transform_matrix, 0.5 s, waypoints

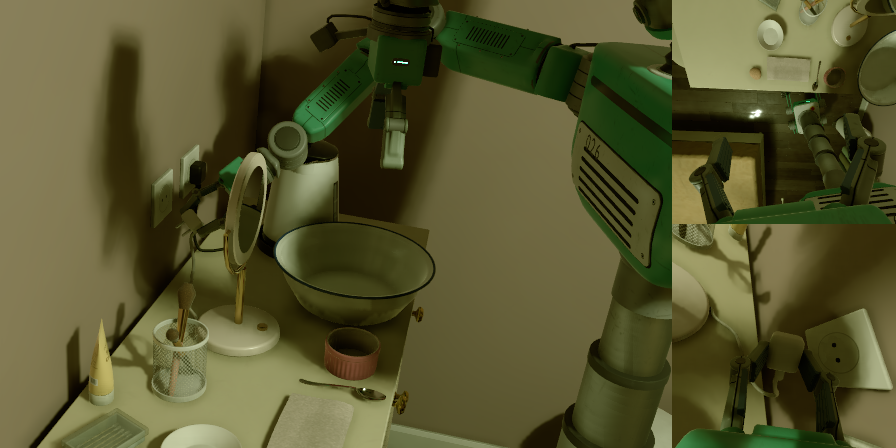R 696 -315 139, 72 40 -57, 69 -52 51, 36. L 453 137 463, 0 0 -100, 0 -100 0, 116. Camera 601 1027 775, -10 -90 -42, -99 7 11
right matrix: 0.094 0.687 0.720 0.696 0.757 -0.520 0.397 -0.315 0.647 0.508 -0.569 0.139; gripper: 0.036
left matrix: 1.000 0.000 -0.002 0.453 0.000 -1.000 0.001 0.137 -0.002 -0.001 -1.000 0.463; gripper: 0.116

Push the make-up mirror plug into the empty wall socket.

right matrix: 0.206 0.446 0.871 0.698 0.552 -0.788 0.273 -0.316 0.808 0.424 -0.408 0.149; gripper: 0.026
left matrix: 1.000 0.002 -0.002 0.453 0.002 -1.000 0.002 0.137 -0.002 -0.002 -1.000 0.463
